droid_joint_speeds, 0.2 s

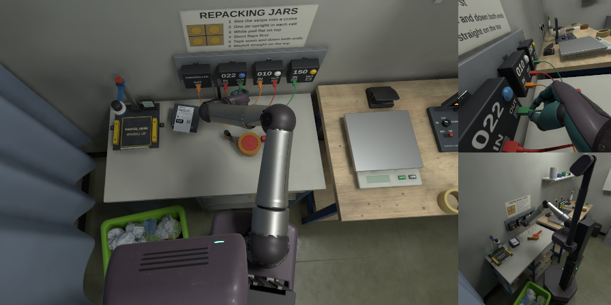R joints -4 71 41 83 66 -80 16, 679 161 223, 77 6 -64, 7 -100 0, 0, tips 14 41 123, 17 56 125, 7 44 63, -10 41 57, -21 40 52. Torso joints 866. Base. Camera 19 106 1353, 31 5 -95, 15 -99 0

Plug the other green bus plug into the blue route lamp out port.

[-0.06, 0.04, 0.01, -0.13, 0.02, 0.00, -0.07, 1.00, 0.000, 0.000, 0.000, 0.000, 0.000, 0.000, 0.000, 0.005, -0.005, -0.005, 0.005, -0.004, -0.003, 0.006, -0.007, 0.000, 0.000, 0.000, 0.00]
